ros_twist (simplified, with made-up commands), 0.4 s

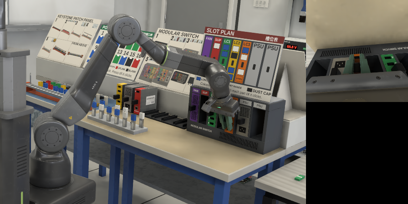R 521 -470 79, 43 -9 -90, 21 98 0, 14. Base. Camera -1108 -1046 574, 85 47 -24, 50 -86 7

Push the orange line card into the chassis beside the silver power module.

twist: {linear: {x: 0.040, y: -0.008, z: 0.000}, angular: {x: 0.00, y: 0.00, z: 0.00}}
gripper: {position: 0.000}
cmd_vel: {linear: {x: -0.001, y: 0.000}, angular: {z: -0.002}}
